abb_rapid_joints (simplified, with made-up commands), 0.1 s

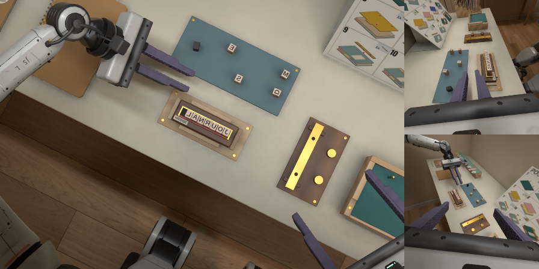R joints 62 49 -25 136 -90 83 20, 391 -78 252, 42 69 -59, 85 -53 -1, 128. L joints 99 71 -110 90 -33 63 -84, 477 252 76, 10 -79 -60, -99 -12 0, 20. Torso joints 234. Base. Camera 306 126 1303, 8 4 -100, 46 -89 0
T_ROB_R: MoveAbsJ [62.4,48.8,-24.6,136.1,-90.1,82.6,19.8], v10, fine, tool0;
T_ROB_R: g_MoveTo 128.0;
T_ROB_L: MoveAbsJ [99.3,71.3,-110.3,90.3,-32.8,63.2,-83.9], v10, fine, tool0;
T_ROB_L: g_MoveTo 20.3;
Set_torso [233.9];
Set_base [0.0,0.0,0.0];

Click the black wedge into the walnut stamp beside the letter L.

T_ROB_R: MoveAbsJ [62.4,48.8,-24.6,136.1,-90.1,82.6,19.7], v10, fine, tool0;
T_ROB_L: MoveAbsJ [96.2,67.8,-109.1,82.5,-30.6,61.9,-85.3], v400, fine, tool0;
